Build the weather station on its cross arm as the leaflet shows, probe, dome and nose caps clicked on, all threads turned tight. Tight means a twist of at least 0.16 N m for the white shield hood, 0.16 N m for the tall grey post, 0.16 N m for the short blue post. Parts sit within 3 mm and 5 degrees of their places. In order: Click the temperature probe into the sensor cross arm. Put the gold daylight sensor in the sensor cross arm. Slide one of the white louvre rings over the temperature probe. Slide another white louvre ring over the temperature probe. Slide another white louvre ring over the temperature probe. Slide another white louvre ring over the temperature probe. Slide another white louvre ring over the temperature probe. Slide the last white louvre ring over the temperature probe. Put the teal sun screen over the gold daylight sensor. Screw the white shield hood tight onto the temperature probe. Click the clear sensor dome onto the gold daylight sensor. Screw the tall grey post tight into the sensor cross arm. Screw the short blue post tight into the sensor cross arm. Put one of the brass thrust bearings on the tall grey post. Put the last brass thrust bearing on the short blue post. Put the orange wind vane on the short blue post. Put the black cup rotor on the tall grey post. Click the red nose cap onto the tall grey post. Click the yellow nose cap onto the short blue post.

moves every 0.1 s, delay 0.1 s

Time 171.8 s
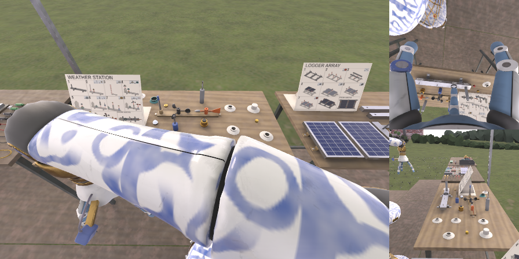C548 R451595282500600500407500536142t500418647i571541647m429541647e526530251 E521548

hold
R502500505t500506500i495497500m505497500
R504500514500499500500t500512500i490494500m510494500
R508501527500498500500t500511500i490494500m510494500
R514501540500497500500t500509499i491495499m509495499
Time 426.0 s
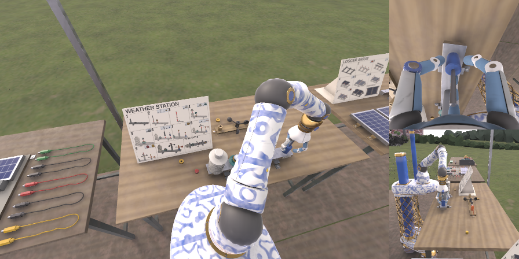C550 R615663361500600500504500400044t500471647i525515646m474515646e549563334 E486550

R500500500500451500500
R499500500499451500500
R500500500500451500500
R500500500500451501500
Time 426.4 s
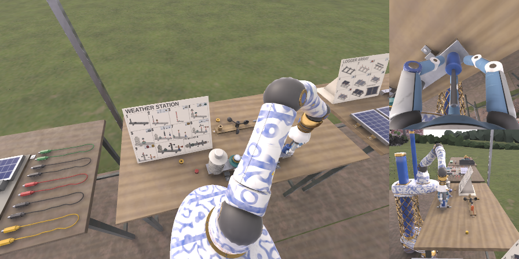C550 R615663361501600500571499429044t500471647i525515646m474515646e553559330 E486550

R500499500500451501500
R500500500500452500500
R500500500500453500500
R500499500499461500500
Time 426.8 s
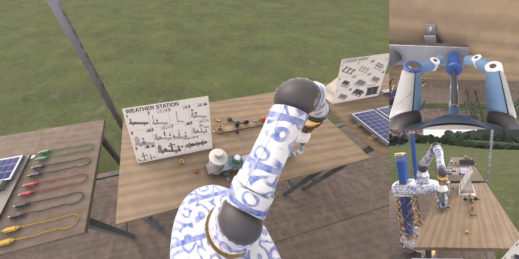C550 R615663361501600500600499495044t500471647i525515646m474515646e558557325 E486550

R500499500499471501500
R500500500500484501500
hold
hold
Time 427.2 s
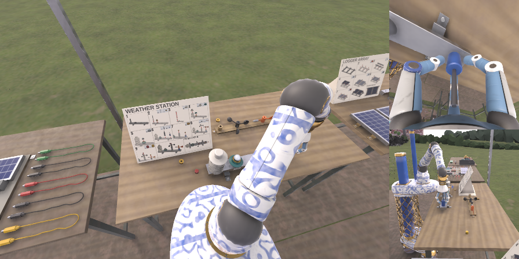C550 R615663361500600500597500522044t500471647i525515646m474515646e559556324 E486550

hold
Rt500505500i496497500m504498500
R500500500500501500500
R499500500500502500500t500505500i496497500m504498500
Rt500505500i496498500m504498500
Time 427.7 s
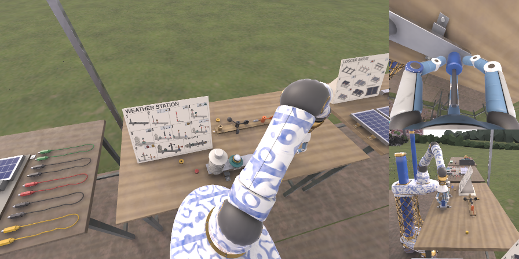C550 R615663361500600500598500521036t500475647i522513647m477513646e559556324 E486550

R500499500500501500500t500505500i496498500m504498500
R501499500500502500500t500505500i496498500m504498500
R501500500500503500500t500500499i500500499m504497500
R500500499500505499500t500502499i498499499m501499500
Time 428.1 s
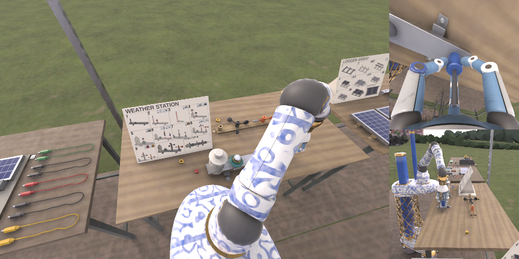C550 R615663362500600500598500518029t500478647i520511647m480512647e559557324 E486550

R500500499500513499500t500511496i488493495m510494495
R500500500500523500500t500518493i480489490m517490490
R500500500500537500500t500517492i479489489m517489490
R501499500500547500500
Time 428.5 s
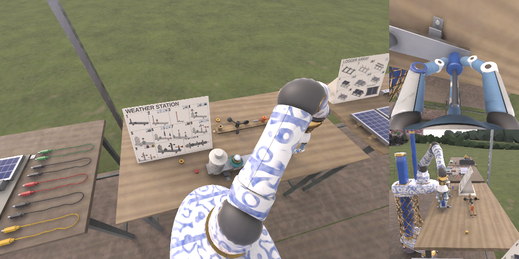C550 R615663361500600500600500492026t500480647i520510646m483511646e557557326 E486550

R501499500500544500500t500518491i476489487m518487489
R501499500500536499500t500520490i472490485m519485487
R502499500500532499500t500522489i469490483m520482486
R500500500500497500500i468492483m518482486
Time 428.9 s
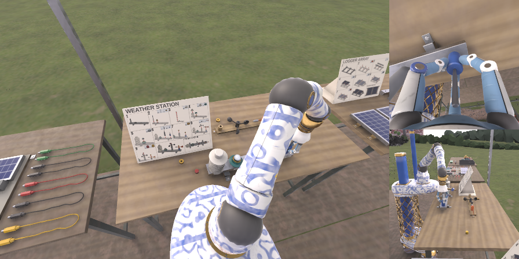C550 R615663361500600500577500436026t500480646i522507646m486513645e554559330 E486550

Ri468494483m517480486
hold
hold
hold
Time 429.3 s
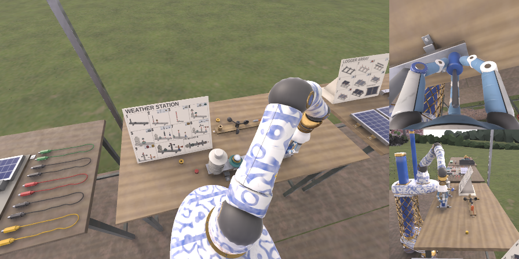C550 R615663361500600500582500443025t500480646i520509646m484512646e554559329 E486550

hold
R500500499500502500500
R500500499500507500500
R500500499500513500500
R501500499500515500500t501521489i469493483m519480485
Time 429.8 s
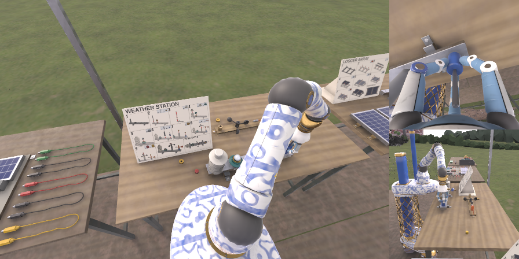C550 R615663361500600500578500438025t500480646i521508646m485512646e554559329 E486550

R500500500500500500500
Rt501521489i466496483m516477486
hold
hold
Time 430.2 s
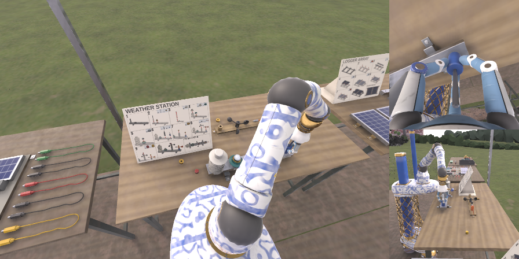C550 R615663361500600500577500436025t500480646i521508646m485513645e554559329 E486550

hold
Rt501520490i468494483m517479486
Rt501510496i485495494m509491495
Rt500499500i500500501m500500501
Ri501501500m499500500
Rt500499500m498500500
Rt500499499i501502499m498500499
R500498500t500497500i502502500m497501500
R500488500t500492500i505506500m492502500
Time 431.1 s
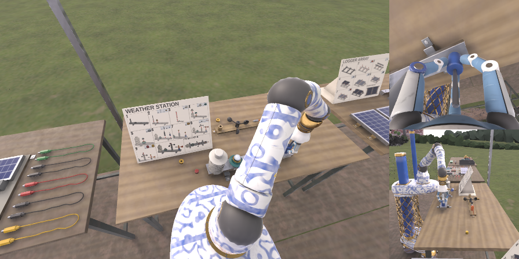C550 R615663361500600500577500436031t500477646i524509646m483514646e554559329 E486550

R498477501i503506500
R489470509500497500500i501504500m494501501
R479470518500494500500
R469478526500492500500m499499500
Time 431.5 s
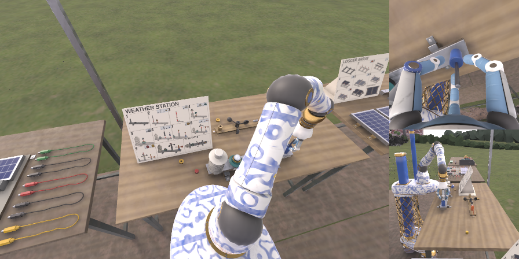C550 R612653364500600500578500438044t500470647i527514646m475516646e549554327 E486550

R463488531500491500500m499499500
R461496533499490500500
R461500533500489500500
R461503533500489501500
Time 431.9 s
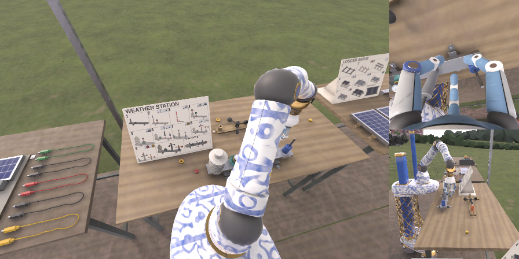C550 R596649377501600500587499450044t500470647i527514646m474515647e540553329 E486550

R460505533500490501500
R460506533500490500500
R460507532500490500500
R461509532500490501500
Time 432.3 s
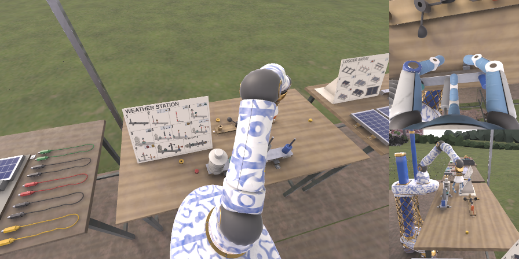C550 R578651391500600499593499464044t500470647i527514646m474515647e533556334 E486550

R462511532501490501500
R462512531501490500500
R461512531501490500500
R462514531500490500500
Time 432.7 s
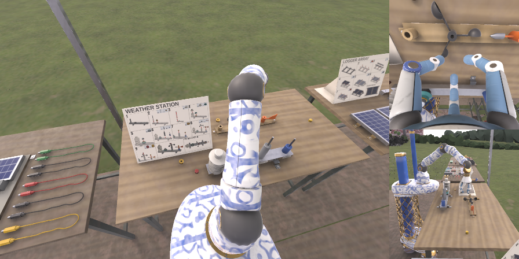C550 R561656405500600500598500479044t500470647i527514646m474515647e527563340 E486550

R463516531500490500500
R463517531501490501500
R464519530501490501500
R466522527501491500500
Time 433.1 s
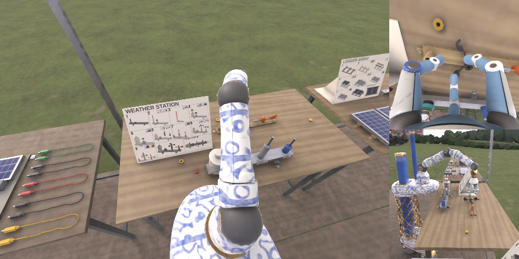C550 R545663419500600499600500494044t500470647i527514646m474515647e522576347 E486550

R470524524501492500500
R480521516501495501500
R491517509501498501500
R497509503501499500500
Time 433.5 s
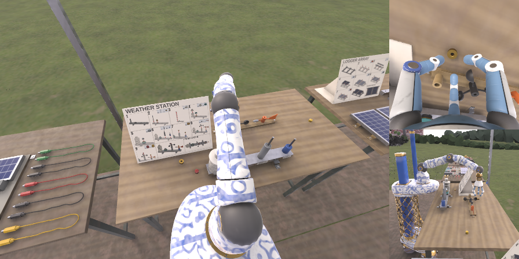C550 R534672427500600499600500504044t500470647i527514646m474515647e521588351 E486550

hold
hold
hold
hold
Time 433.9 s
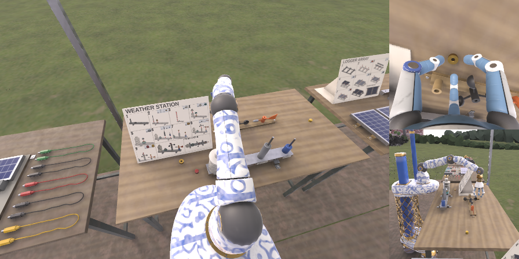C550 R533674428500600500600500504044t500470647i527514646m474515647e520588351 E486550

R500500500
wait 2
R499508499t500502499i497499499m503499499
R499517498t500509497i489494496m511494496
R499519498t500502499i497499499m503499499
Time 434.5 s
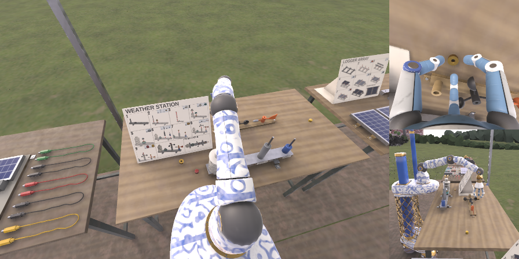C550 R533677428500600500600500504037t500473646i523513645m478513645e520590352 E486550

R499515499t500508497i490495496m510494496
R500509500t500497502i504503502m495503502
hold
hold
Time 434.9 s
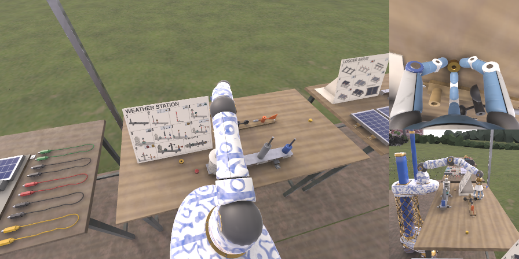C550 R533681428500600500600500504033t500475645i521512645m479512645e520592353 E486550

Rt500496501
Rt500496501i502501501m498501501
Rt500496501m498501501
hold
Rt500497501i502501501m498501501
hold
Rm498501501
Rt500501501i499499501m501499501
Rt500504500i497498500m503498500
Rt500505500i496498500m504497500
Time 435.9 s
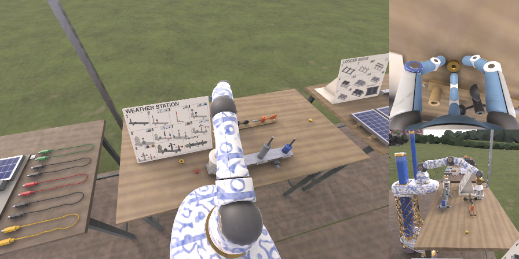C550 R533681428500600500600500504038t500473647i523513647m477513647e520592353 E486550

Rt500506500i495497500m505497500
Rt500505500m504497500
Rt500505500i496497500m504498500
Rt500506500i495497500m505497500
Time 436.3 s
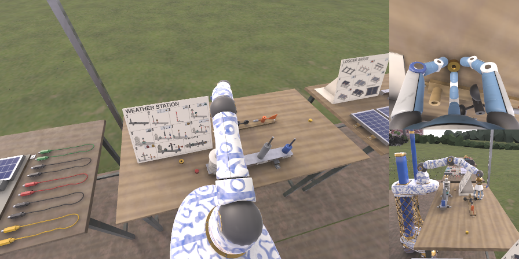C550 R533681428500600500600500504026t500479647i518511647m482510647e520592353 E486550

Rt500505500
R500502499499500500500i495497500m502499500
Rt500505498i494497497m506497497
Rt500509496i489494494m511493494
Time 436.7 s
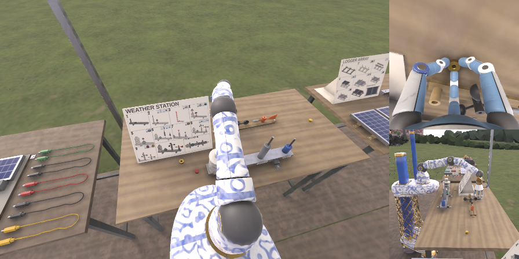C550 R533681428500600500600500504022t500481647i516509647m483510647e520592353 E486550

Rt500513494i485491491m516491491
R501500499t500512494
R502489498
R504476495500501500500i486492492
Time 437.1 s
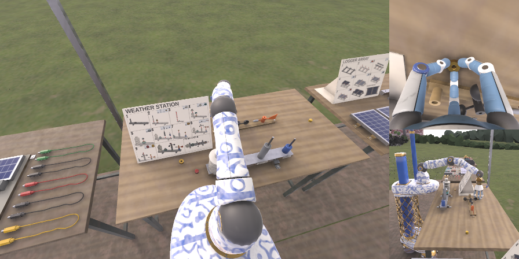C551 R533680427500600499600500504019t500483646i515509646m484509646e520590352 E486550

R508465487500503500500
R514460478500504500500
R518461472500506500500
R521464468499507500500
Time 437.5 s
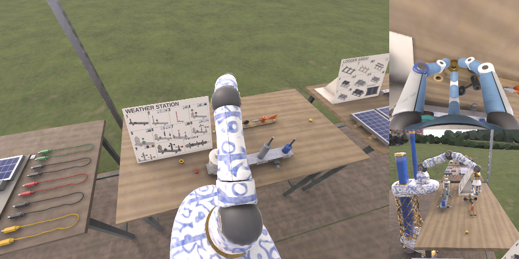C550 R538664419500600501600500498019t500483646i515509646m484509647e520573345 E486550

R522466466499507500500
R523467465499507500500
R524469463499507500500
R524471463499507499500
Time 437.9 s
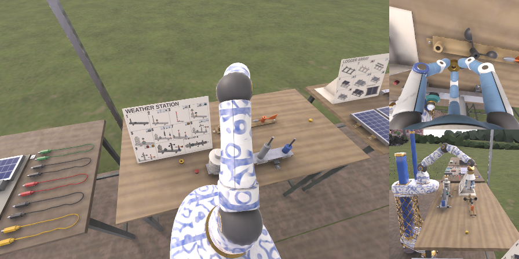C550 R548650404499600501599501488019t500483646i515509646m484509647e522556334 E486550

R525472463499507499500
R524473462499507500500
R525474461499508500500
R526474461499508500500
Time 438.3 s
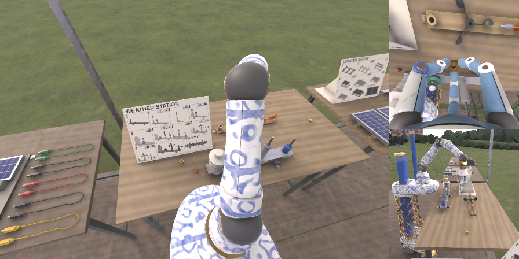C550 R559639387499600501597501477019t500483646i515509646m484509647e524544321 E486550

R525475461499508500500
R526477460499508499500i486493492m515490491
R526478459499508499500
R526479459499508500500
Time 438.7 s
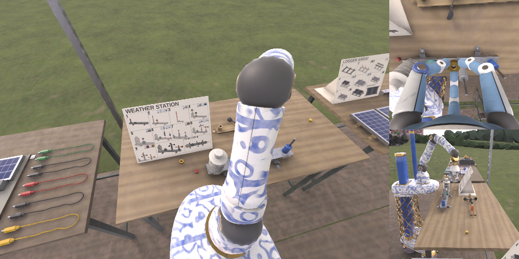C550 R569629370500600501594500466019t500483646i515509646m484509646e527536308 E486550

R526482459499508500500
R525487462499508500500
R519495471498506500500
R513501481499504500500
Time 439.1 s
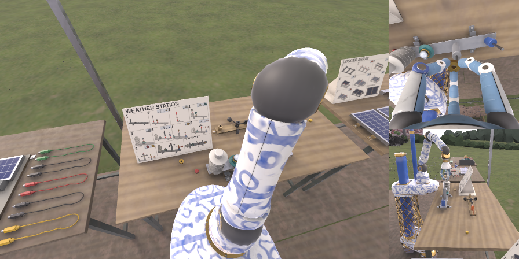C550 R579623354499600500590501456019t500483646i515509646m484509646e529532298 E486550

R506503491
R502501497
hold
hold
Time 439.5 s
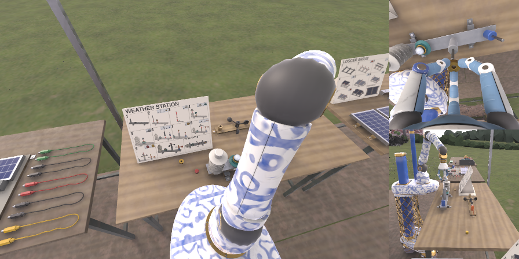C550 R581624352499600500589501454019t500483646i515509646m484509646e530532297 E486550

hold
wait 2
R498505502
R497509503
R498510503
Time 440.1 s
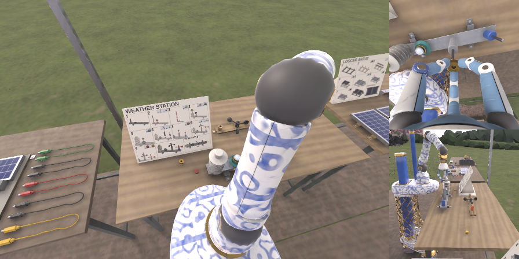C550 R580626352499600500589500454019t500483646i515509646m484509646e530532299 E486550

R499510501
R500514500
R500520500
R500525500i487493493m516491491
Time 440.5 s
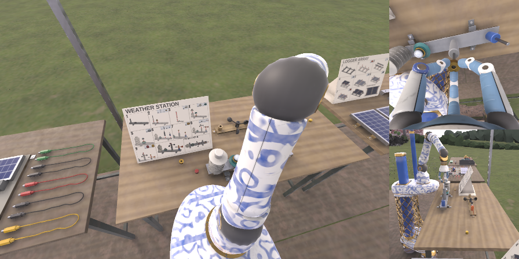C550 R580632353499600500589500454019t500483646i515509646m484509646e530534302 E486550

R500526499
R500522499
R500516500
R500508500
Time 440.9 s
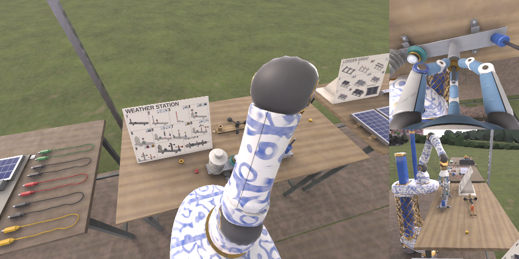C550 R580642353499600500589500454019t500483646i515509646m484509646e531536307 E486550

hold
hold
hold
hold
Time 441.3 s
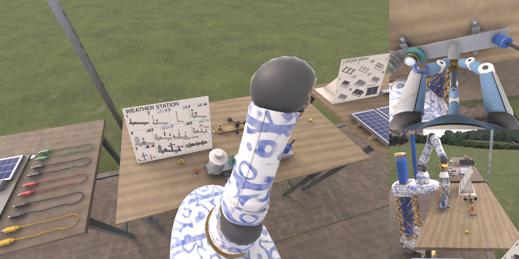C550 R580643353499600500589500454019t500483646i515509646m484509646e531536307 E486550

Rt500506497i493496497m508495496
Rt500500499i499500500m501500500
Rt500499500i501500500m499500500
Rt500499500i501501500m499501500
Rt500498500i502501499m498501499
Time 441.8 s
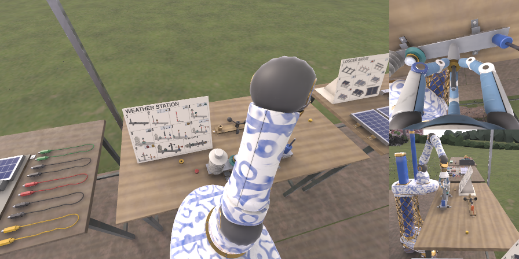C550 R580643353499600500589500454023t500481647i516510647m482510647e531536307 E486550

R500498500t500498500
R499486500t500492500i507504500m493504500
R496472500500497500500m494504501
R485462500500490500500
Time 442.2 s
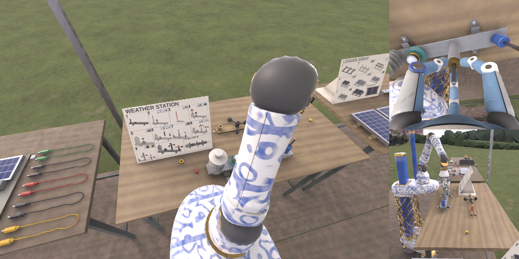C550 R579637353500600500590500456036t500474647i522513646m477513647e530534303 E486550

R473459500499484500500
R460466499499476500500
R452477499500470500500
R449488499500468500500
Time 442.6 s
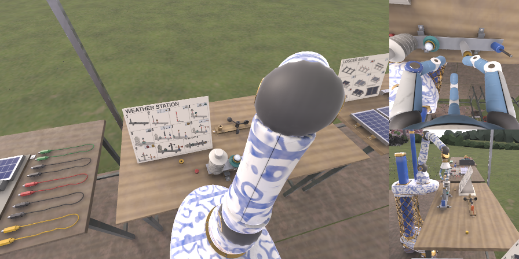C550 R564623352501600500599499489040t500472647i524514646m476514647e527529287 E486550

R448497499499468501500
R447504500499468501500
R447508499499467501500
R448513499499467501500
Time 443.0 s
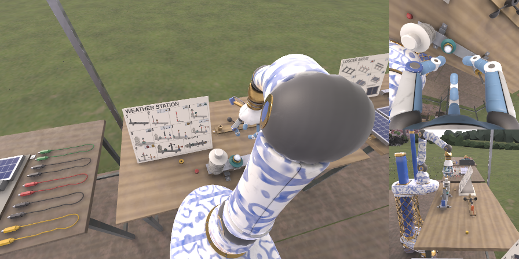C550 R541623352501600500593499537040t500472647i524514646m476514647e526528280 E486550

R448517499500468501500
R448521499500468501500
R450524498500469501500
R451527498499470501500
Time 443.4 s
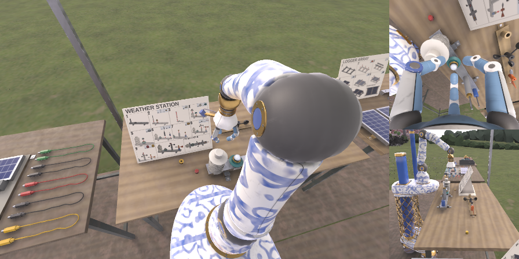C550 R519632351501600500565499576040t500472647i524514646m476514647e522528282 E486550

R453529499499470501500
R455533499500471502500
R456535499500473502500
R458537499500475501500
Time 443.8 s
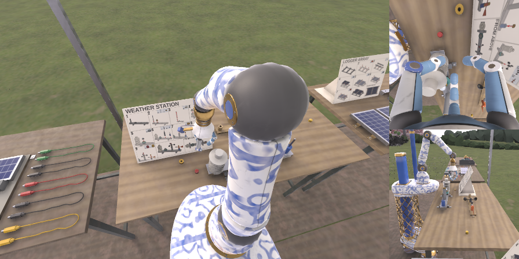C550 R499646350501600499526501597040t500472647i524514646m476514647e514531292 E486550

R461540499500475501500
R464542499500477501500
R466542499501479501500
R473537499501483501500
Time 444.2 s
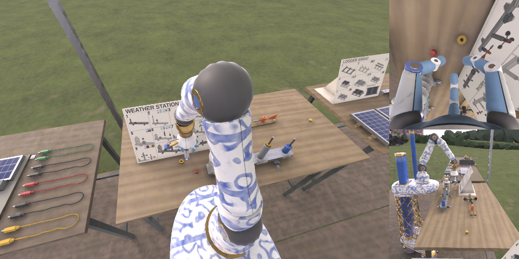C550 R482664350502600499491501600040t500472647i524514646m476514647e503538305 E486550

R480530499500488502500
R489520500500493501500
R494511500500496501500
hold
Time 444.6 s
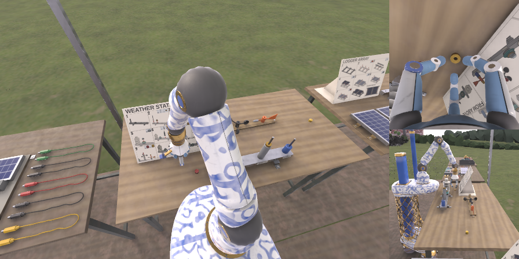C550 R476673349501600499478501597040t500472647i524514646m476514647e498543312 E486550

R500501500
hold
hold
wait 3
R501505501
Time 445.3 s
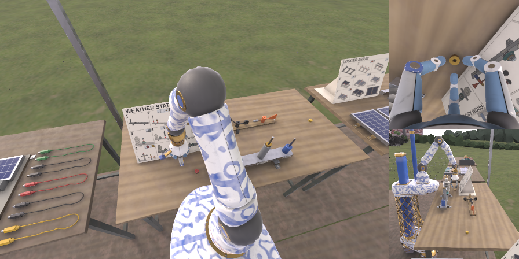C550 R476674349500600499478501597040t500472647i524514646m476514647e498543312 E486550

R501510502501500500500
R501514503
R501515502
R501513501
